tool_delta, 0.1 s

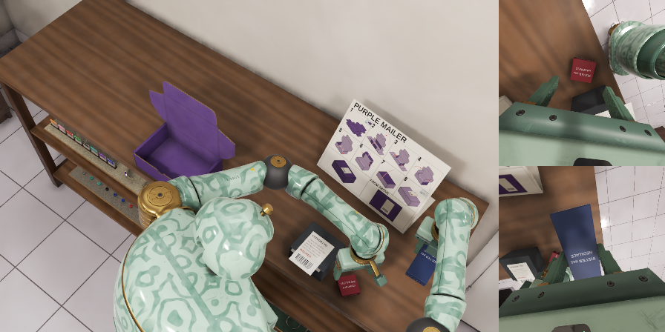R 487 1285 591, 1 100 -1, 80 -1 -60, 54. L 311 1400 593, -1 100 0, -98 -1 -18, 84. Base. Camera 1493, 2 83 56, 100 -2 0

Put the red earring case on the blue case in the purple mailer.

R500500500500500500490 L502500511501500499500 B500500500
